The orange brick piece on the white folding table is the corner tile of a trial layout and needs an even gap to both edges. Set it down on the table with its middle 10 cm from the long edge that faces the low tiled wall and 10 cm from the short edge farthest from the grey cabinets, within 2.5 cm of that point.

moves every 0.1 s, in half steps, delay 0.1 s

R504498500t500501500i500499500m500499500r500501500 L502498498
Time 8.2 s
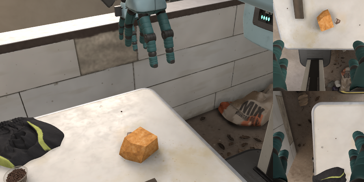C532 R494580458500600500539500408111t519434631i519566631m481566631r481434631e542537516 L503556374500600500462500592112t519566631i519434631m481434631r481566631e557524325

R504500492500498500500t500505500i500495500m500495500r500505500 L506498492
R504502478500496500500 L512496480e510486480
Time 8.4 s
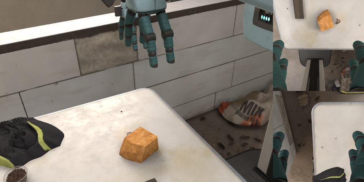C532 R494580458500600500539500408111t519436631i519564631m481564631r481436631e542538516 L503556373500600500462500592112t519566631i519434631m481434631r481566631e557524324

R506508446500492500500t500504500i500496500m500496500r500504500 L520494460e522472460
R506510410500488500500t500504500i500496500m500496500r500504500e434588432 L528490436e536464440
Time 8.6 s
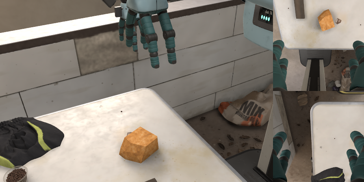C532 R494581455501600500541499409105t519439631i519561631m481561631r481439631e539546513 L504555371500600500462500592112t519566631i519434631m481434631r481566631e559522321

R505514380500486500500t500505500i500496500m500496500r500504500e420566416 L534486422e544464432
R503516370500484502500t500501500i500499500m500499500r500501500e420534410 L538484416e550468430
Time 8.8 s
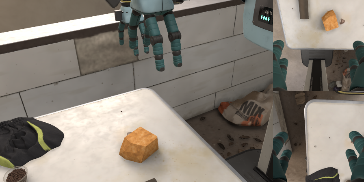C532 R494582444501600500545499411099t519442631i519558632m481558632r481442631e532554505 L507555364500600500462500592112t519566631i519434631m481434631r481566631e563519315

R503522368500484502500t500509501i500486502m500486502r500515502e428516412 L540482416e552470436
R503528370500486502500t500501500i500499500m500499500r500501500e434502412 L538482416e552478440
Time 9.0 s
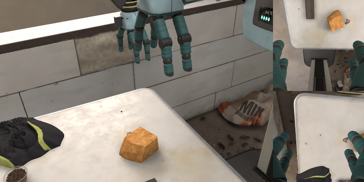C532 R494584432501600500549500413095t519444632i519556632m481556632r481444632e525556497 L510553356500600500462500592112t519566631i519434631m481434631r481566631e567516308

R505532370498486500500t500508501i500487502m500487502r500512502e440492412 L532484428
R507532370498486500500t500497499i500504498m500504498r500495498e444484406 L522490446
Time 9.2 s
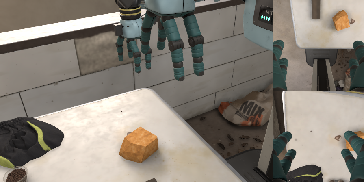C532 R494587421501600501553501415088t519447632i519552633m481552633r481448633e519555489 L513552349500600500462500592112t519566631i519434631m481434631r481566631e572515303

R505534372498486500500e454492404 L514494470
R503538376498486502500i500507498m500507498e464502400
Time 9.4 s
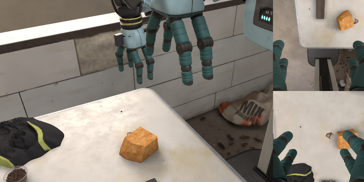C532 R495590409501600502557501418090t519446631i519553632m481553632r481447632e514554480 L514551346500600500462500592112t519566631i519434631m481434631r481566631e574515301

R503546380496486502500r500497499 L504498496
R505552382496486502500
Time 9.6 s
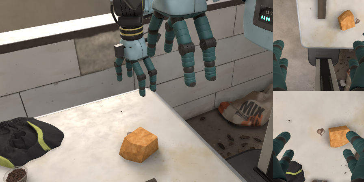C532 R495594398500600502561501420094t519445631i519555631m481555631r481444631e511555470 L515551345500600500462500592112t519566631i519434631m481434631r481566631e574515301

R506560394496486500500
R508566412496486500500
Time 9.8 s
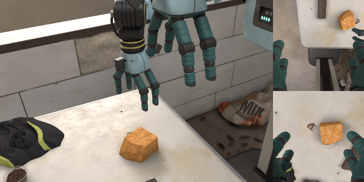C532 R495599388500600502564501423095t519444631i519556631m481556631r481444631e510557461 L515551345500600500462500592112t519566631i519434631m481434631r481566631e574515301

R506560440496488500500
R504550466496490500500
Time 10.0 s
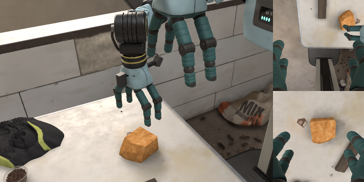C532 R496605381500600501567501426095t519444631i519556631m481556631r481444631e511559455 L515551345500600500462500592112t519566631i519434631m481434631r481566631e574515301

R502532488498494500500
hold
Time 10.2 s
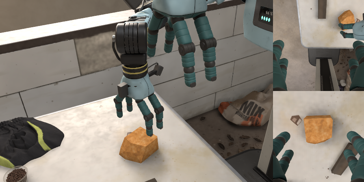C532 R496608380501600501569500428095t519444631i519556631m481556631r481444631e511560454 L515551345500600500462500592112t519566631i519434631m481434631r481566631e574515301

hold
hold
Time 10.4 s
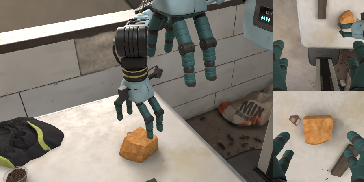C532 R496609380500600501569500428095t519444631i519556631m481556631r481444631e512560454 L515551345500600500462500592112t519566631i519434631m481434631r481566631e574515301

hold
R502500500
hold
L502498502
hold
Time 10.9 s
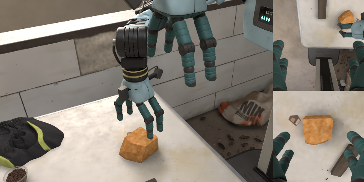C532 R496609380501600500569500428095t519444631i519556631m481556631r481444631e512560454 L515551345500600500462500592112t519566631i519434631m481434631r481566631e574515301

hold
R504502500
R506514500
R508530500500498500500
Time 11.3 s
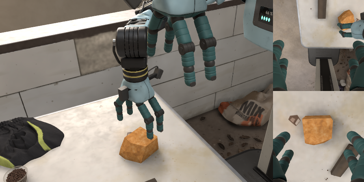C532 R496609380501600500569500428095t519444631i519556631m481556631r481444631e512561454 L515551345500600500462500592112t519566631i519434631m481434631r481566631e574515301

R510552500
R510568500
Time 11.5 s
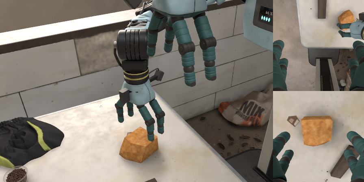C532 R496612379501600500570500428095t519444631i519556631m481556631r481444631e512562454 L515551345500600500462500592112t519566631i519434631m481434631r481566631e574515301

R508570500
R504564500
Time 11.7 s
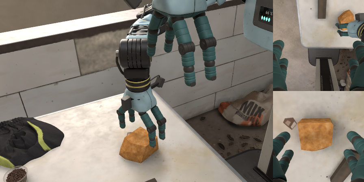C532 R497619379501600501570500429095t519444631i519556631m481556631r481444631e514565454 L515551345500600500462500592112t519566631i519434631m481434631r481566631e574515301

R504548502498498502500
R502532502
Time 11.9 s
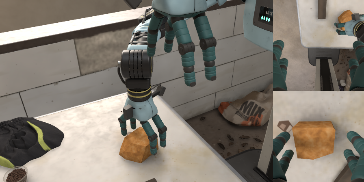C532 R498625379501600501570500429095t519444631i519556631m481556631r481444631e515567454 L515551345500600500462500592112t519566631i519434631m481434631r481566631e574515301

R502516502
hold
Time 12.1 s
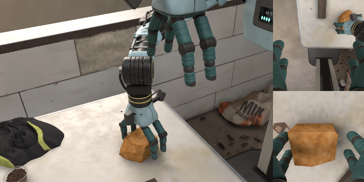C532 R498627379500600500571500429095t519444631i519556631m481556631r481444631e515568454 L515551345500600500462500592112t519566631i519434631m481434631r481566631e574515301

hold
hold
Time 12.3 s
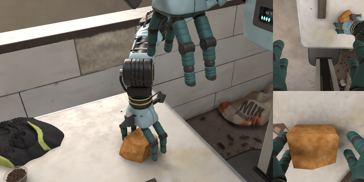C532 R498628379500600500571500429095t519444631i519556631m481556631r481444631e515568454 L515551345500600500462500592112t519566631i519434631m481434631r481566631e574515301

hold
hold
hold
R500498502
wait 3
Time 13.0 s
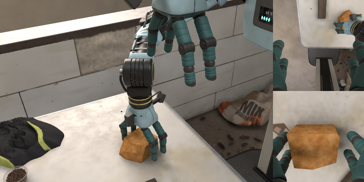C532 R497628380500600500571500429095t519444631i519556631m481556631r481444631e515568454 L515551345500600500462500592112t519566631i519434631m481434631r481566631e574515301

R502498500t500512500i500488500m500488500r500512500
hold
Rt500512500i500488500m500488500r500512500
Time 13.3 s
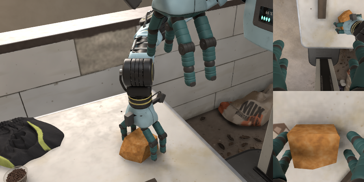C532 R497628380500600500571500429084t519451631i519551631m481551631r481449631e515568454 L515551345500600500462500592112t519566631i519434631m481434631r481566631e574515301

Rt500499500i500488500m500488500r500512500
Rt500496500i500488500m500488500r500499500
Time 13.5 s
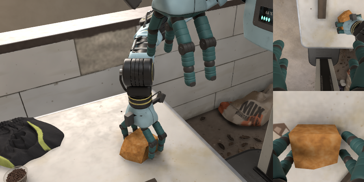C532 R497628380500600500570500429071t519456631i519544631m481544631r481455631e515568454 L515551345500600500462500592112t519566631i519434631m481434631r481566631e574515301

Rt500507500r500510500
Rt500525497i500472495m500472495r500531495
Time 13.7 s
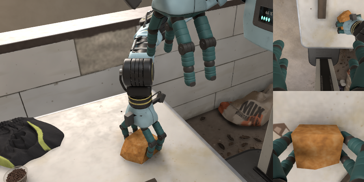C532 R498628379500600500571500429070t519453631i519539631m481539631r481455631e515568454 L515551345500600500462500592112t519566631i519434631m481434631r481566631e574515301

Rt500536492i500456484m500456484r500551484
Rt500536491i500450480m500451480r500554481
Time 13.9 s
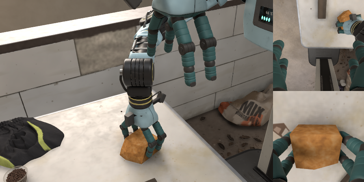C532 R497628380500600500570500429064t519458631i519538631m481538631r481458631e515568454 L515551345500600500462500592112t519566631i519434631m481434631r481566631e574515301

Ri500450479m500450479r500552481
L504498500
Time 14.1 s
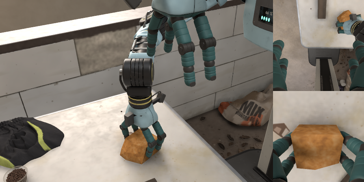C532 R497628380500600500570500429062t519459631i519538631m481538631r481459631e515568454 L515551345500600500462500592112t519566631i519434631m481434631r481566631e574515301

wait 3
R502488502
R500476506
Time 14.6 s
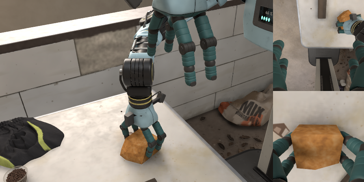C532 R498628380500600500571500429062t519459631i519538631m481538631r481459631e515568454 L515551345500600500462500592112t519566631i519434631m481434631r481566631e574515301

R498454518
R498440536
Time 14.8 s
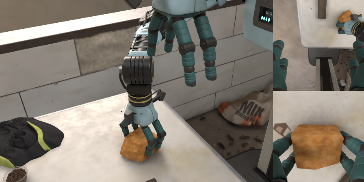C532 R497625381500600500570500429062t519459631i519538631m481538631r481459631e514567456 L515551345500600500462500592112t519566631i519434631m481434631r481566631e574515301

R498440564
R498450592
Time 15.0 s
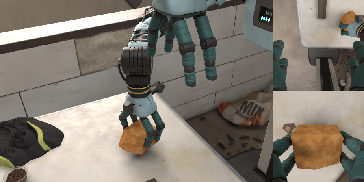C532 R497619385500600500570500429062t519459631i519538631m481538631r481459631e514565461 L515551345500600500462500592112t519566631i519434631m481434631r481566631e574515301

R498464610e506472602
R501476618
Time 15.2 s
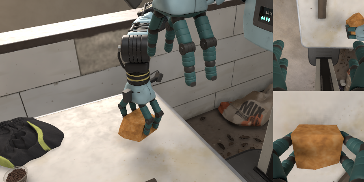C532 R497616395500600499570500429062t519459631i519538631m481538631r481459631e514563470 L515551345500600500462500592112t519566631i519434631m481434631r481566631e574515301

R503484620
R505492620
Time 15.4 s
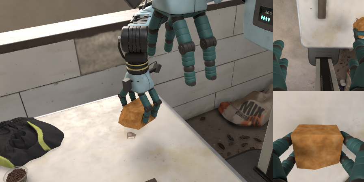C532 R497614405500600499570500429062t519459631i519538631m481538631r481459631e516560480 L515551346500600500462500592112t519566631i519434631m481434631r481566631e574515301

R505500618
R505506618
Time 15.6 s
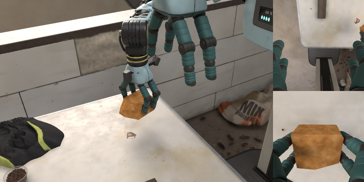C532 R497614416500600499571500429062t519459631i519538631m481538631r481459631e520558490 L515551346500600500462500592112t519566631i519434631m481434631r481566631e574515301

R503512616
R502518614
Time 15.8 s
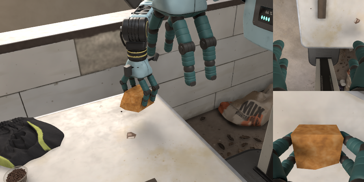C532 R497616426500600499571500429062t519459631i519538631m481538631r481459631e525554498 L515551346500600500462500592112t519566631i519434631m481434631r481566631e574515301

R500530596
R498540574
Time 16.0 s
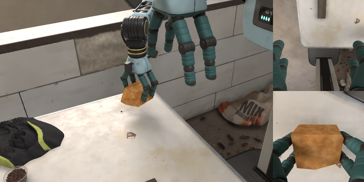C532 R497618436500600499571499429062t519459631i519538631m481538631r481459631e530551505 L515551346500600500462500592112t519566631i519434631m481434631r481566631e574515301

R500540544
R502532522
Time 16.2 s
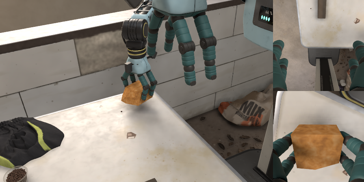C532 R497623441500600499571499429062t519459631i519538631m481538631r481459631e532550507 L515551346500600500462500592112t519566631i519434631m481434631r481566631e574515301

R504516506
R502504500
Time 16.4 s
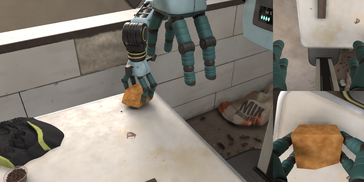C532 R497625442500600500571499429062t519459631i519538631m481538631r481459631e532551507 L515551346500600500462500592112t519566631i519434631m481434631r481566631e574515301

hold
hold
hold
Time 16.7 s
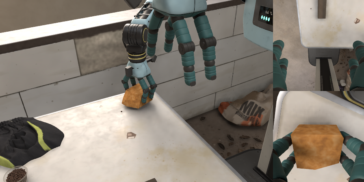C532 R497625442500600500571500429062t519459631i519538631m481538631r481459631e532551507 L515551346500600500462500592112t519566631i519434631m481434631r481566631e574515301

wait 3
R502500498
R502506498
R502512498
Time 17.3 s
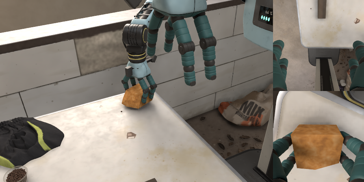C532 R497626442500600500570500429062t519459631i519538631m481538631r481459631e532551507 L515551346500600500462500592112t519566631i519434631m481434631r481566631e574515301

R502512498
hold
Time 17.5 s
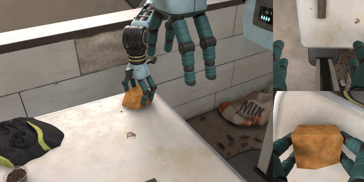C532 R497628441500600500571500429062t519459631i519538631m481538631r481459631e532552506 L515551346500600500462500592112t519566631i519434631m481434631r481566631e574515301

R502500500
hold
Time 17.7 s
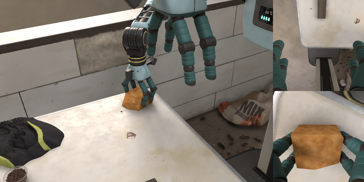C532 R497628441500600500571500429062t519459631i519538631m481538631r481459631e532552506 L515551346500600500462500592112t519566631i519434631m481434631r481566631e574515301

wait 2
R502500500
R502504500
R502506500
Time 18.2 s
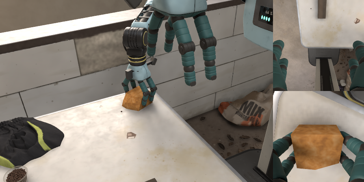C532 R497628441500600499570500429062t519459631i519538631m481538631r481459631e532552507 L515551346500600500462500592112t519566631i519434631m481434631r481566631e574515301

R502496500
hold
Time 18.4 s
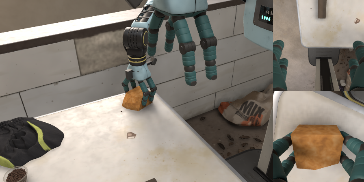C532 R497628441500600499571500429062t519459631i519538631m481538631r481459631e532552506 L515551346500600500462500592112t519566631i519434631m481434631r481566631e574515301

hold
hold
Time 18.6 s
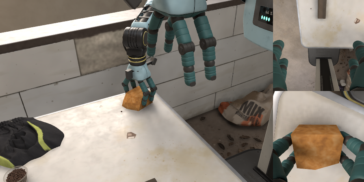C532 R497628442500600499571499429062t519459631i519538631m481538631r481459631e532552507 L515551346500600500462500592112t519566631i519434631m481434631r481566631e574515301

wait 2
R502498500t500518498i500472494m500472494r500528495
Rt500501500i500501500m500499500r500499500
Rt500498500i500502500m500502500r500498500
Rt500496500i500504500m500504500r500496500
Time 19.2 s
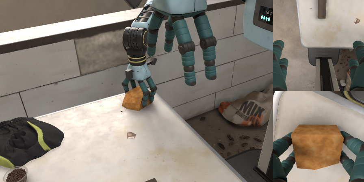C532 R497628442500600500571500429067t519458631i519541631m481540631r481457631e532552507 L515551346500600500462500592112t519566631i519434631m481434631r481566631e574515301

Rt500490500i500510500m500511500r500491500
Rt500488500i500514500m500515500r500488500
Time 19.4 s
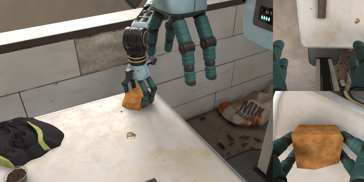C532 R497628442500600500571500429074t519454631i519544631m481543631r481454631e532552507 L515551346500600500462500592112t519566631i519434631m481434631r481566631e574515301

Rt500493500i500510500m500511500r500493500
Rm500505499
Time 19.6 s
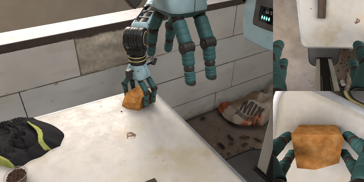C532 R497628442500600500571500429089t519446631i519552632m481553632r481447631e532552507 L515551346500600500462500592112t519566631i519434631m481434631r481566631e574515301

Ri500501500
hold
R502490498
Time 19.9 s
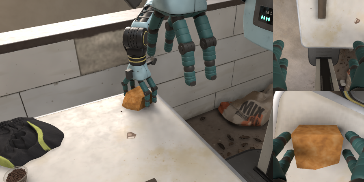C532 R497628442500600500571500429090t519447631i519553632m481553631r481447631e532552507 L515551346500600500462500592112t519566631i519434631m481434631r481566631e574515301

R502472500
R504442502
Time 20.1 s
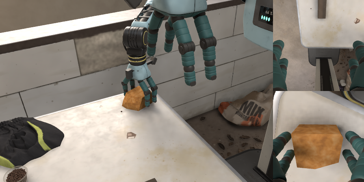C532 R497626442500600500571500429090t519447631i519553632m481553631r481447631e532551507 L515551346500600500462500592112t519566631i519434631m481434631r481566631e574515301

R508410504
R516390506
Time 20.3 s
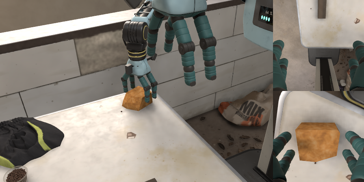C532 R497619442500600500570500429090t519447631i519553632m481554631r481447631e533548508 L515551346500600500462500592112t519566631i519434631m481434631r481566631e574515301

R526384510
R530400512
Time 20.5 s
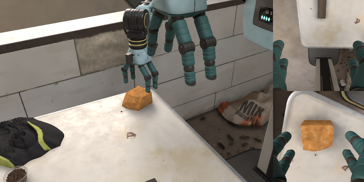C532 R499609443499600499570500429090t519447631i519553632m481554631r481447631e535545510 L515551346500600500462500592112t519566631i519434631m481434631r481566631e574515301

R530428512
R524458508
